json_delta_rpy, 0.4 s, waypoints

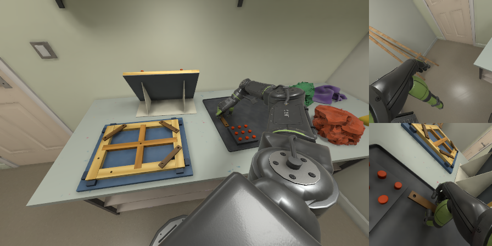R 380 -598 20, -1 0 -100, 40 92 -1, 18, tips 17 24 107, 17 70 107, 6 44 74, -10 40 66, -22 39 60. L 297 448 422, 0 0 -100, -82 -57 0, 96, tips 15 12 123, 21 -106 124, 4 -106 125, -13 -107 122, -28 -104 102. Base. Head -38 45. Camera 83 -51 548, 55 -44 -71, -62 -78 0

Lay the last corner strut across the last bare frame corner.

{"right": {"position": {"x": 5.6, "y": 0.7, "z": -22.0}, "rotation": {"roll": -0.1, "pitch": -0.3, "yaw": -0.5}, "grip": 0.12, "thumb": {"thumb_x": 0.0, "thumb_y": 5.0, "thumb_z": 0.0}, "index": {"index_x": 0.0, "index_y": -5.0, "index_z": 1.0}, "middle": {"middle_x": 0.0, "middle_y": 0.0, "middle_z": -0.3}, "ring": {"ring_x": 0.0, "ring_y": 0.0, "ring_z": 0.1}, "little": {"little_x": 0.7, "little_y": -0.2, "little_z": -1.3}}, "left": {"position": {"x": -0.1, "y": 0.7, "z": -0.3}, "rotation": {"roll": 0.0, "pitch": 0.2, "yaw": -0.3}}, "base": {"forward": 0.1, "left": -0.1, "turn_left": 0.0}}
